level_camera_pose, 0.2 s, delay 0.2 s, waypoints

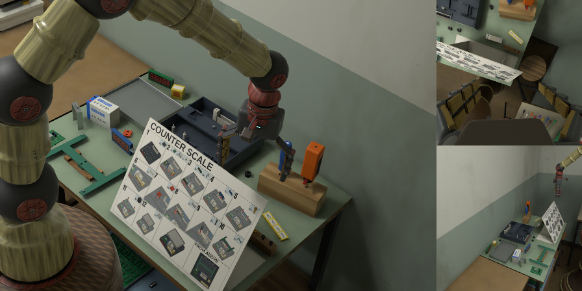R 157 1011 1073, 0 100 0, 93 0 -36, 132. Base. Camera 1367, 5 66 75, 100 -8 0
R539753518500600500593500464132 B500500500

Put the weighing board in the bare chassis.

B570573499
